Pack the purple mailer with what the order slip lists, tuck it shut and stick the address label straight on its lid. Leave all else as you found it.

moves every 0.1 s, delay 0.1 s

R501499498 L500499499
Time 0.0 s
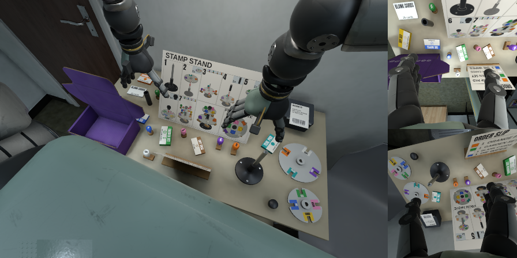C561 R543605312499600500409499542126t500425645i523574647m500574647r477574647e603507275 L463610356500600500590500457126t500576645i523426647m500426647r477426647e408500320 E525560

R501499500500495500500 L498503502t500496500i500504500m500504500r500504500
R502498503500488500500 L493509507500499501500t500495500i500505500m500505500r500505500
R503497507500479500500 L487516514501498501500t500495500i500505500m500505500r500505500
R504496510500470500500 L482523521501497501500t500497500i500501500m500501500r500501500
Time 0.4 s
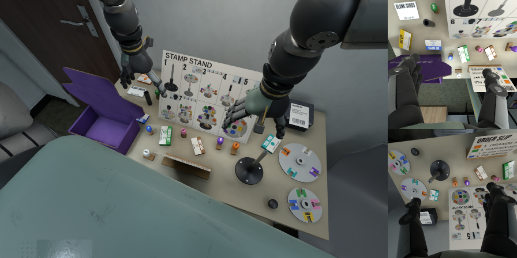C561 R543604314499600499405499530126t500425645i523574647m500574647r477574647e603507276 L461613359499600500591500458124t500572645i523430647m500430647r477430647e408501321 E525560

R504495512500465500500e493491499 L478527521500497501500t500495502i500503501m500503501r500503501
R504495513501463500500e491490499 L475529518501498501500t500500499i500501500m500501500r500501500
R504495511500462500500e491491500 L473528514501499501500t500499500
R505495511500462500500e491492500 L472527510t500493502i500504501m500504501r500504501
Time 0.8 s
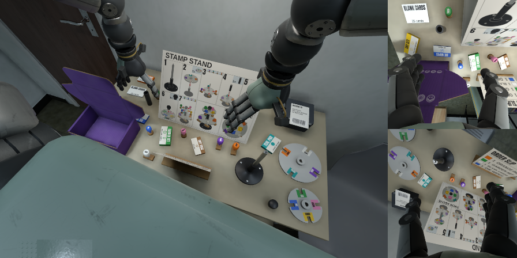C561 R545603319499600500403499477126t500425645i523574647m500574647r477574647e600503275 L451625368498600500592502461118t500569646i523433647m500433647r477433647e408507325 E525560

R505495512500463500500 L476523507501499500500t500500499i500500499m500500499r500500499
R505495512501463500500 L481518505t500497501i500501500m500501500r500501500
R504496510501468500500 L489510503t500494501i500503501m500503501r500503501
R504496507500476500500 L496503499t500502499i500499500m500499500r500499500
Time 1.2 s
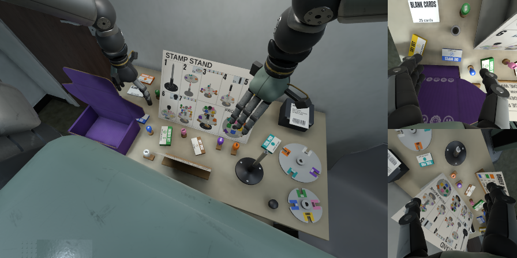C561 R547601325499600500429499429126t500425645i523574647m500574647r477574647e597500274 L441635372498600501593502462115t500566646i523434647m500434647r477434647e405514326 E525560

R503497503500486500500 L500499498
R501499500501494500500
hold
hold
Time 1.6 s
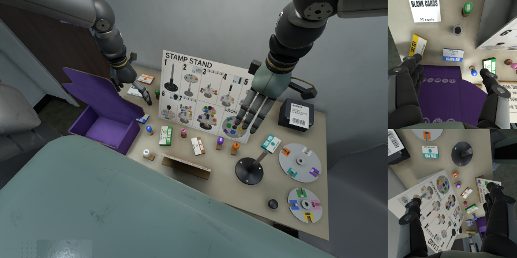C561 R548600327500600500443500418126t500425645i523574647m500574647r477574647e595498274 L440635372498600501593502462116t500567645i523434647m500434647r477434647e405514326 E525560

hold
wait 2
R501499497 L501497498
hold
L501498498
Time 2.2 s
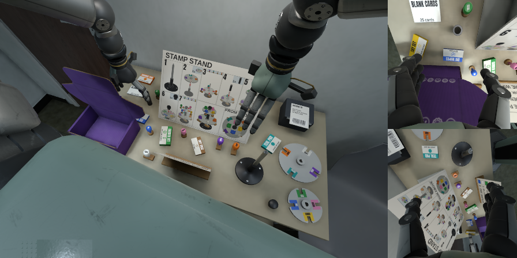C561 R548600327500600500443500418126t500425645i523574647m500574647r477574647e595498274 L441635372498600501593502462117t500568645i523433647m500433647r477433647e405514326 E525560

R500499498
hold
L500500498
R501505498e496504501 L500505498e501507502
R501514498e496513501 L501513498e502516502
R501520498e497521502 L501519499e502521502
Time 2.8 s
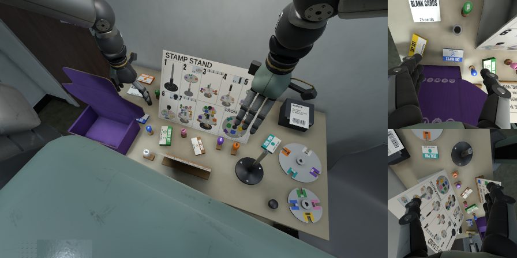C561 R547600327500600500443500418126t500425645i523574647m500574647r477574647e595498274 L441635372498600501593502462117t500568645i523433647m500433647r477433647e405514327 E525560

R501520499e498522502 L500519499e502522501
R501515499e498518501 L500515499e501518501
R500507498500500500500e498510501 L500507498e502510501
hold
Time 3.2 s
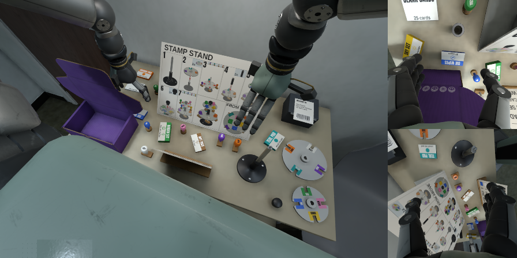C561 R548600327500600500443500418126t500425645i523574647m500574647r477574647e595497274 L441635372498600501593502462117t500568645i523433647m500433647r477433647e404514326 E525560

hold
hold
R501500499
Lt500499500
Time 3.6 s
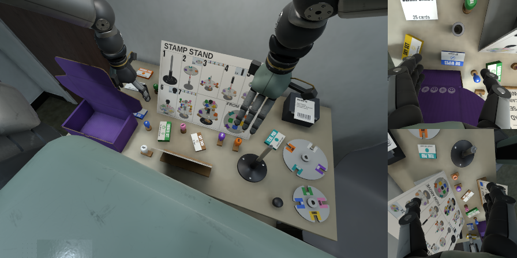C561 R547600327500600500443500418126t500425645i523574647m500574647r477574647e595497274 L441635372498600501593502462117t500568645i523433647m500433647r477433647e404514326 E525560

L500507499t500495500i500503500m500503500r500503500
L499517498t500492500i500507500m500507500r500507500
L499527497t500490500i500510500m500510500r500510500
L499533498t500498501i500499500m500499500r500499500
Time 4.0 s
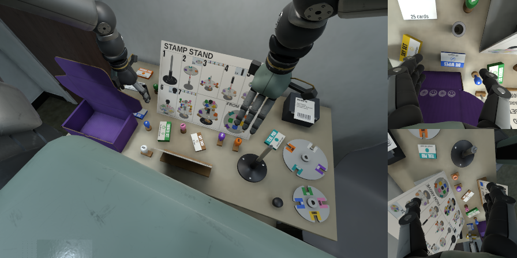C561 R547600327500600500443500418126t500425645i523574647m500574647r477574647e595497274 L441639372498600501593502462110t500564645i523436647m500436647r477436647e405516328 E525560

L499534498t500493502i500502501m500502501r500502501
L500531498500501500500t500504500i500501500m500501500r500501500
L500524498t500500499i500503499m500503499r500503499
L500518499t500499499i500502499m500502499r500502499
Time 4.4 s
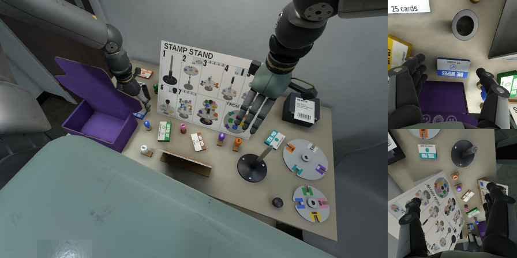C561 R547600327500600500443500418126t500425645i523574647m500574647r477574647e595497274 L440653371498600500592502462102t500559646i523440648m500440648r477440648e409524333 E525560

L500513498t500497499i500503499m500503499r500503499
L500509498i500503500m500503500r500503500
L501505499t500496500
Lt500486501i500508501m500508501r500508501
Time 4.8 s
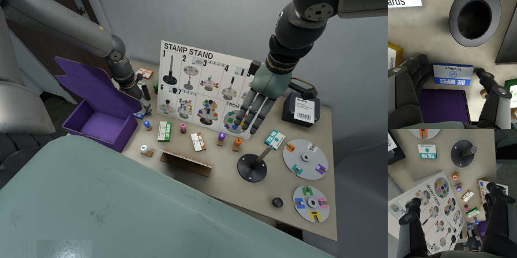C561 R547600327500600500443500418126t500425645i523574647m500574647r477574647e595497274 L440660371499600500592501461097t500559645i523444647m500444647r477444647e411527336 E525560

Lt500481501i500510501m500510501r500510501
Lt500486501i500508501m500508501r500507501
Lt500492501i500504500m500504500r500503500
L497503498500500501500t500493500i500504500m500503500r500503500
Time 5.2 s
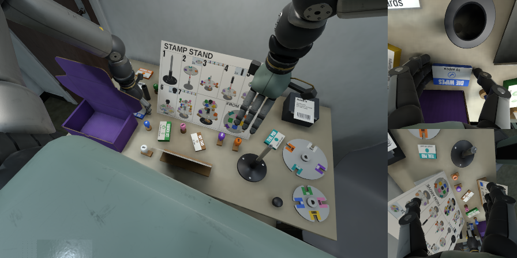C560 R547600327500600500443500418126t500425645i523574647m500574647r477574647e594498275 L441660372500600500592501461084t500552645i523450647m500450647r477450647e411528336 E525560

L497502498500500500500t500492500m500504500
L498502498t500491500i500505500m500504500r500504500
Lt500492500i500505500m500505500r500505500
Lt500492500i500506500m500505500r500505500
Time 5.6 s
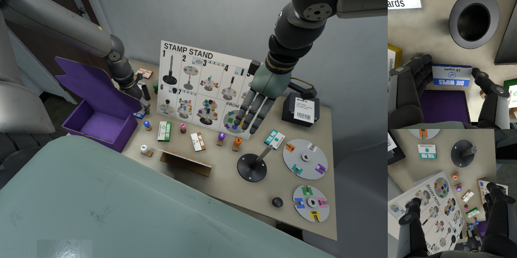C561 R547600327500600500443500418126t500425645i523574647m500574647r477574647e594497274 L440660372500600500592500461078t500548645i523452647m500452647r477452647e410527335 E525560

Lt500491500m500506500r500506500
Lm500507500r500506500
Lt500491500r500507500
L500494498
L500483499t500490500i500504500m500507500
L501467500t500490499i500504499e493484491
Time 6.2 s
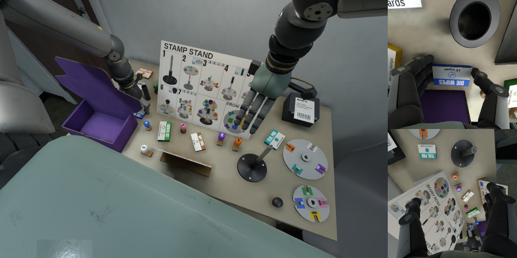C561 R547600327500600500443500418126t500425645i523574647m500574647r477574647e595497274 L440659371500600500592501461076t500547645i523457647m500454647r477454647e410527335 E525560

L502454500e489478486
L503447501500499500500e491475485
L503444503499497500500e494474485
L502442505499493500500
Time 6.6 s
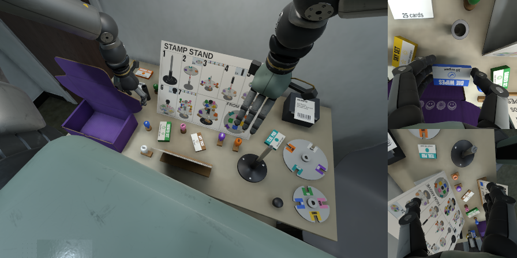C561 R547600327500600500443500418126t500425645i523574647m500574647r477574647e595497274 L441641372500600501592501462075t500546645i523460646m500453647r477454647e405518328 E525560

L502439507500490501500
L503437507500487501500
L503434507500484501500
L502435507500482501500
